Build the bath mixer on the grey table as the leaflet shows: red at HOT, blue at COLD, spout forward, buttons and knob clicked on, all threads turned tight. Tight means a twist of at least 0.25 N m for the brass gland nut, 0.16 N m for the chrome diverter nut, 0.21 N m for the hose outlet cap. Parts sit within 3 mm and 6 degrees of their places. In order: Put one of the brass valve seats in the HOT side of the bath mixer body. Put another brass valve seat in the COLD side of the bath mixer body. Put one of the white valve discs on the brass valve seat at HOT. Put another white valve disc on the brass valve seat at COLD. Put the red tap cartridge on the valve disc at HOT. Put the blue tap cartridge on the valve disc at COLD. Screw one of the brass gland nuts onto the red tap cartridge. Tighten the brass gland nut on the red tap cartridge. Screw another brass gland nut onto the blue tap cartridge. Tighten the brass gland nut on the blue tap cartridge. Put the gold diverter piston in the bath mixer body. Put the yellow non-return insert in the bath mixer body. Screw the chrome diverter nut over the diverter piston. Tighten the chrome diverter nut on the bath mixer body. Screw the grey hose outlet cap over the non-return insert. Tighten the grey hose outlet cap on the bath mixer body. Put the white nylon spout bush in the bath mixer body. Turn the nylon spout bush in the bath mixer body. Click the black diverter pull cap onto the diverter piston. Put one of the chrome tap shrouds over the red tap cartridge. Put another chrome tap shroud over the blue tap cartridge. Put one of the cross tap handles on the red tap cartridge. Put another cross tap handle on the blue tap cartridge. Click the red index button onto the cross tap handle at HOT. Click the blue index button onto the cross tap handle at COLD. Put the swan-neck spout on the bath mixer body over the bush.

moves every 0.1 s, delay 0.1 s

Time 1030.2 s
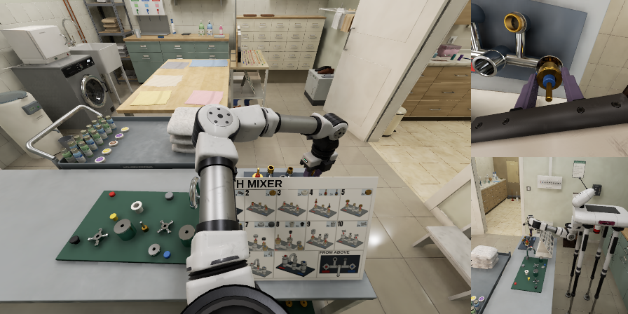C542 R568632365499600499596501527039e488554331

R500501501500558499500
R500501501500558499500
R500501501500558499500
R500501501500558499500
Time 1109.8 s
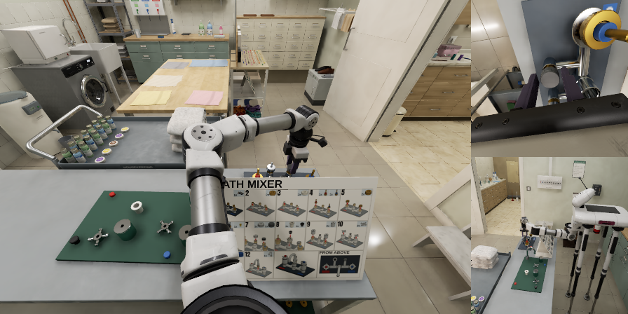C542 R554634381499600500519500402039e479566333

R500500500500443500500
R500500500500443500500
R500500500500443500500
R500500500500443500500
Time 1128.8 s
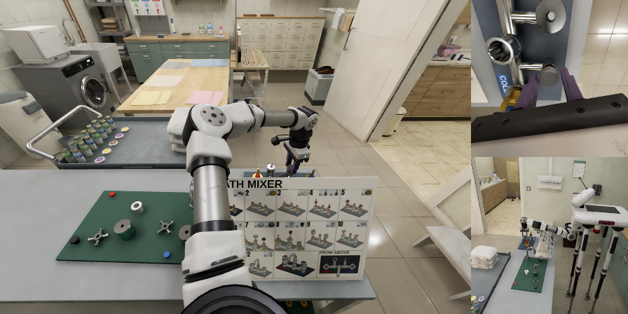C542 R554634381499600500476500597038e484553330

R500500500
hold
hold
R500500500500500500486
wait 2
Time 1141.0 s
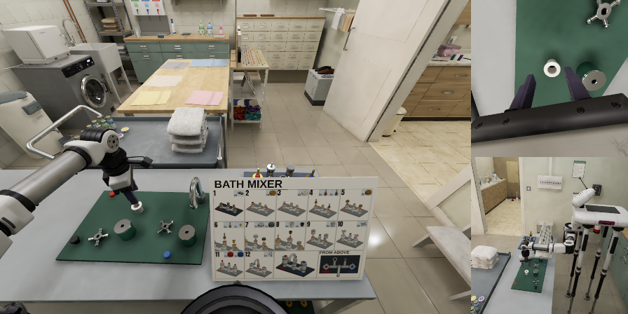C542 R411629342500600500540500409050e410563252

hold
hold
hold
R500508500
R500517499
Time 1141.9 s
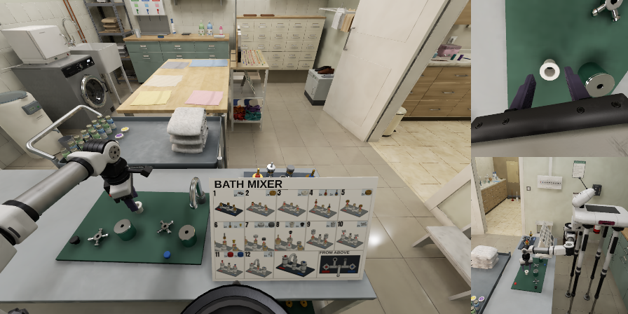C542 R410638341500600499540499409050e410567252

R500507500
R500503500
hold
hold
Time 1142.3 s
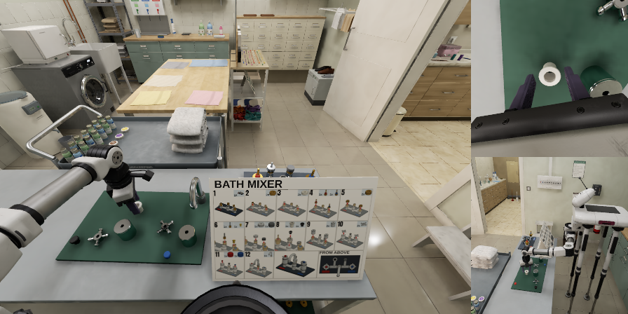C542 R410641341500600499540499409050e409569252

hold
R500500500500500500480
hold
hold
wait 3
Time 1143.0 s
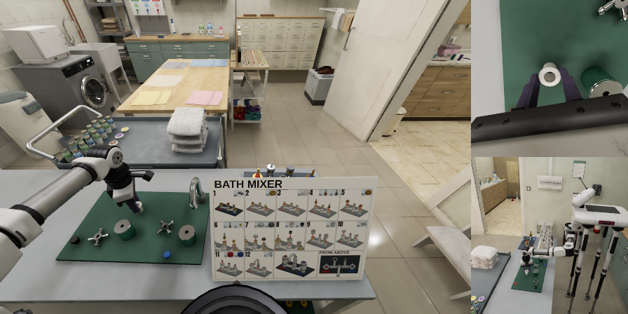C542 R410641341500600499540499409034e409569252

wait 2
R500496500500500500494
R500489500
R508481504
R522477512
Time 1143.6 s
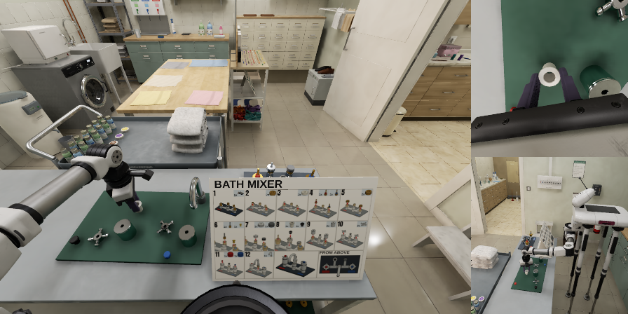C542 R410640341500600499540499409034e409568252

R539476521
R551478527
R557479530
R559482531
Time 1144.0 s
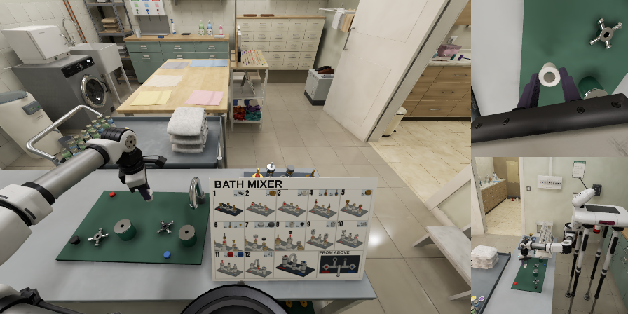C542 R423630348499600499541500409034e411563260

R559483531
R561483529
R562483526
R563484522
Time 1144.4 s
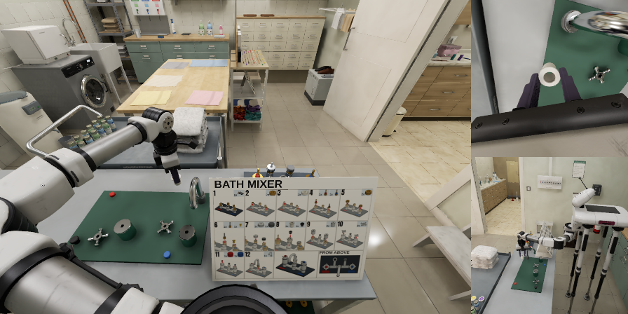C542 R447623361499600499541500409034e417558277

R564484518
R565483515
R566483511
R566483507
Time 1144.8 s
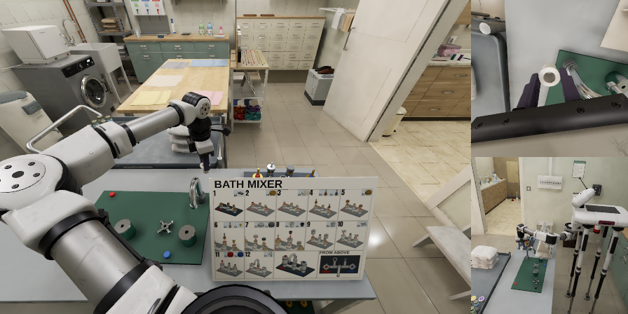C542 R473616369499600500541500409034e426554293

R567483503
R567483499
R567484496e533495529
R567485493e532507531
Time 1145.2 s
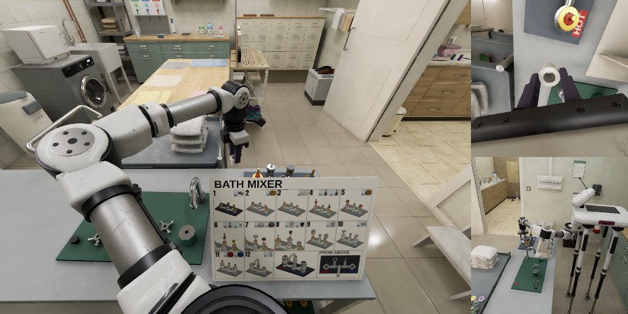C542 R500610371499600500541500409034e439549306

R566490491e535507530
R567498490e539502528
R562512491
R552530492
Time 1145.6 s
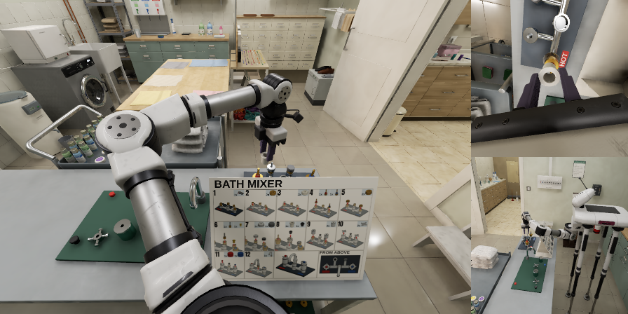C542 R527605368499600500541500409034e453550318

R535539495
R518537497
R506525499500500499500
R501512499
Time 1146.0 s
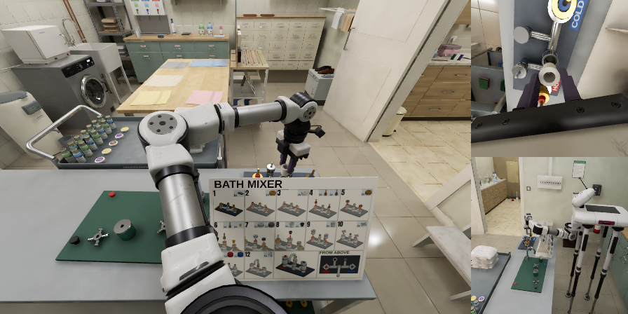C542 R543618365499600500541500409034e463556325

R500503500
hold
hold
R500504501
R500509501500499500500
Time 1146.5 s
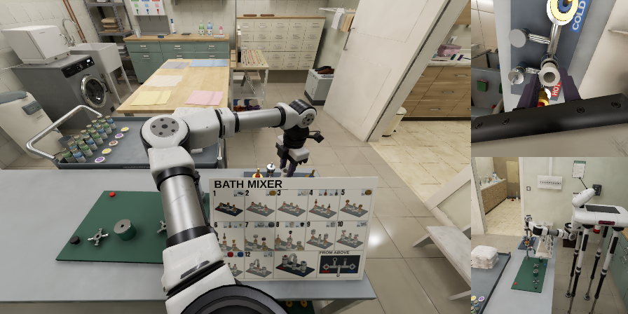C542 R544622365500600500541500409034e463557325

R500512500500498500500
R500512500500498500500
R500513500500498501500
R500512501500498500500
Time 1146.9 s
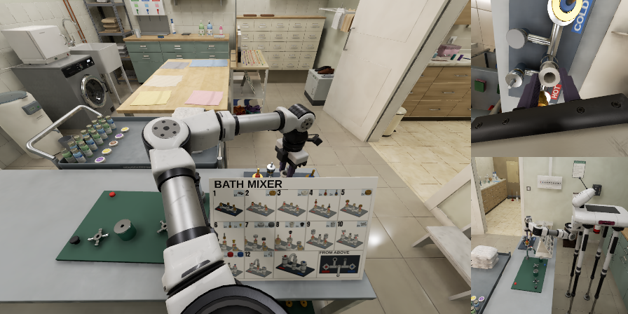C542 R544626365500600500542500409033e463559326

R500509500500498500500
R499507500
hold
R500502501
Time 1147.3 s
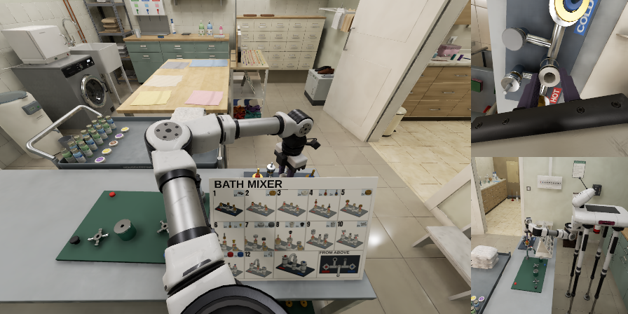C542 R544630365499600500544500410033e464561326

hold
hold
R500500499
R501500498
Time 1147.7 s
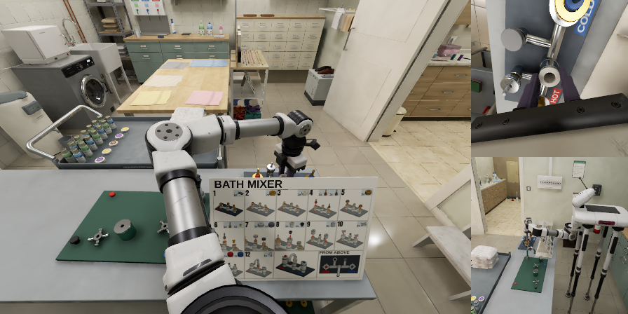C542 R544630365499600499544499410033e464561327

hold
hold
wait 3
R499500501
R498500503
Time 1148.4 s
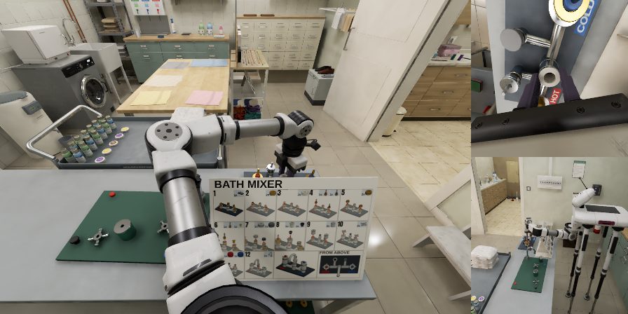C542 R544630365499600500544500410033e464561326

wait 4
R499500502
hold
hold
R499500502501500501511
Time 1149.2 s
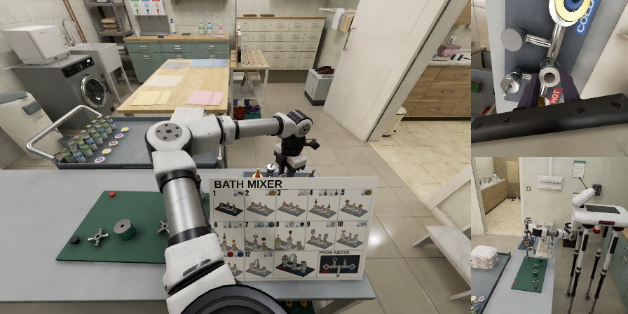C542 R544630365500600499544499410033e464561327

hold
hold
hold
hold
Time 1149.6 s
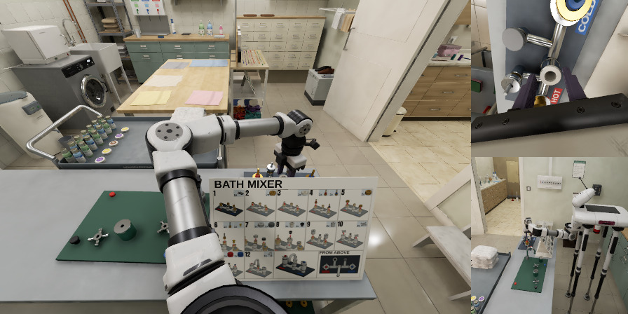C542 R543630366499600499544500410044e464561327

hold
R500500499500498500500
R501500499500495500500
R501501499500492500500
R501501499500491500500
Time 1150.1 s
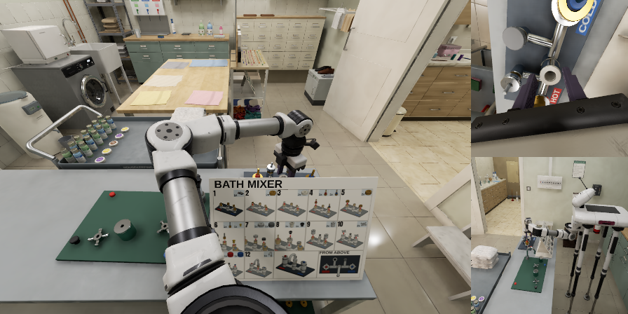C542 R543630366499600499547500412044e464561326

R500501499500493500500
hold
hold
hold
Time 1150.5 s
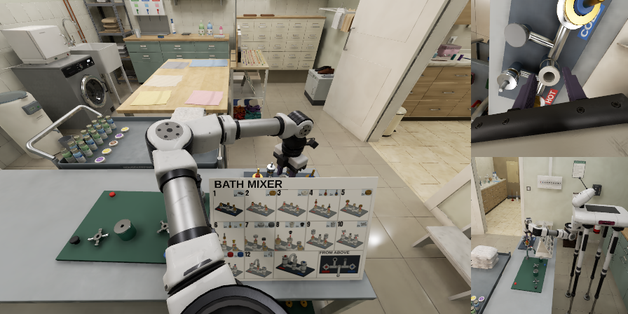C542 R544630365499600499555500416044e464561326

R500500500500500500486
hold
hold
hold
hold
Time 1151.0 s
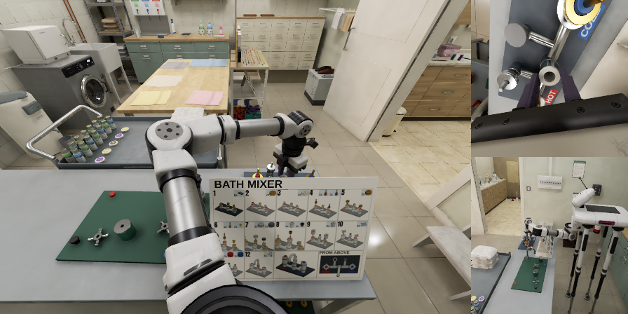C542 R544630365499600499555500416034e464561326

hold
R500500500500500500494
hold
hold
hold
R500500500500500500510
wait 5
R500500500500499500500
R500500500500498500500
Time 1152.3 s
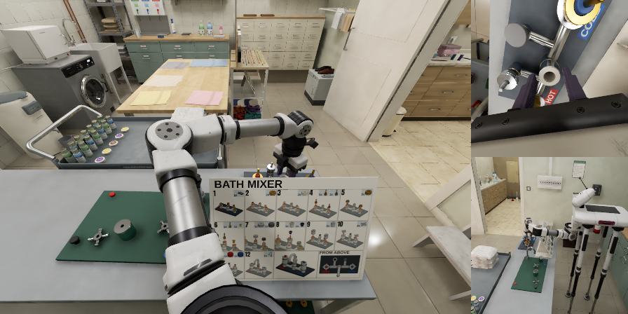C542 R544630365499600499555500416044e464561326

R500500500500497500500
R500500500500496500500
hold
R500500500500498500500
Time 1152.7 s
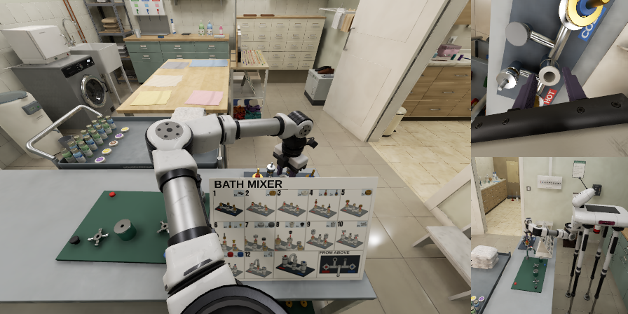C542 R544630365499600499558500419044e464560326

hold
hold
R500500501500500500486
hold
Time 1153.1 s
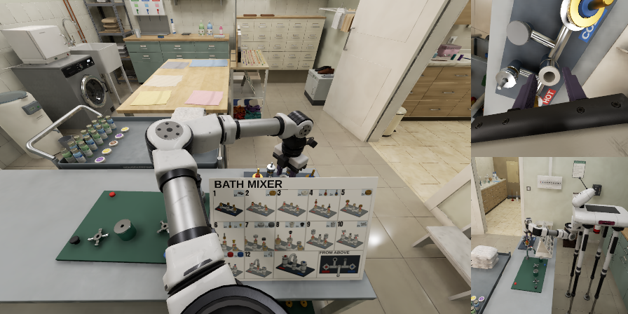C542 R544630365499600499560500420044e464560326

R500500500
hold
hold
hold
R500500500500500500493
R500500500500500500504
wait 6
R500499500500495500500
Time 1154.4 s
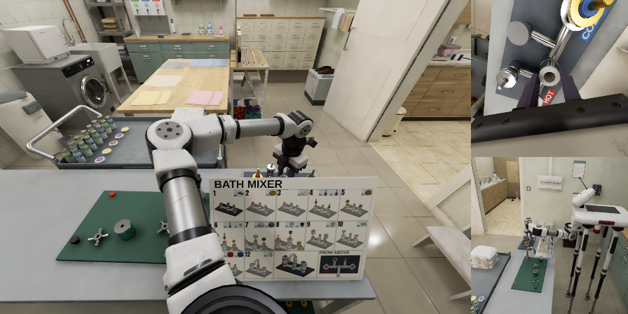C542 R544630365499600499560500420034e464560326

R500499500500491500500
R500499499500488500500
R501500499500488500500
R501500499
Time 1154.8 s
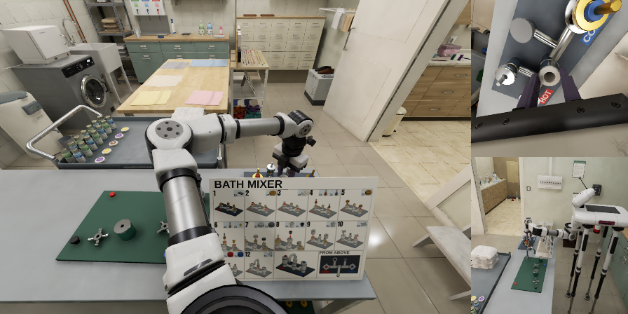C542 R544630365499600499568500426034e464560326

R501500499500497500500
hold
hold
hold
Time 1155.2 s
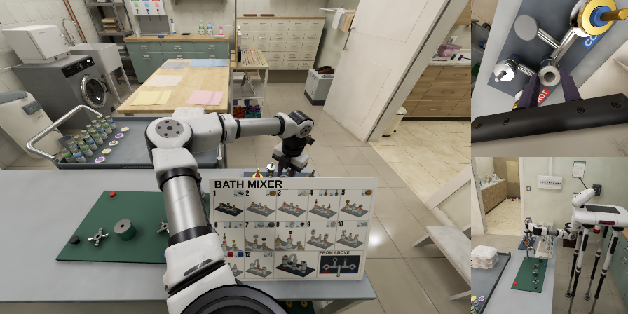C542 R544630365499600500573501432034e464559326

R499500500
R498500502
hold
hold
hold
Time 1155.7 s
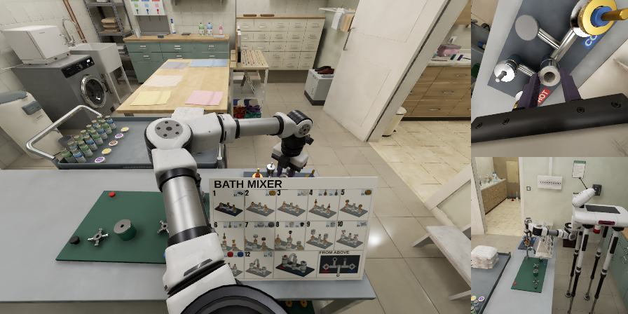C542 R543630366500600499573500431034e464559326

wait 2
R499500500501486501500
R500500500501472501500
R500501499500465501500
R500501499500467500500
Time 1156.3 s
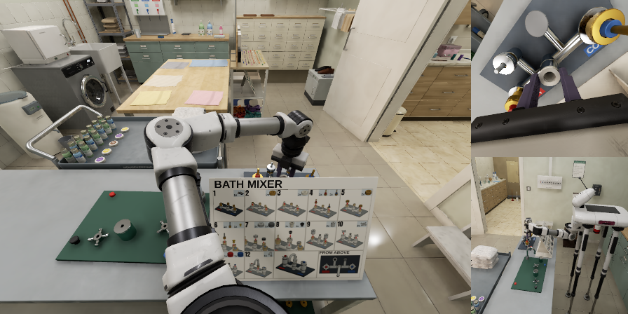C542 R543630366499600500587501451034e464558326

R500501500500478500500
hold
hold
hold
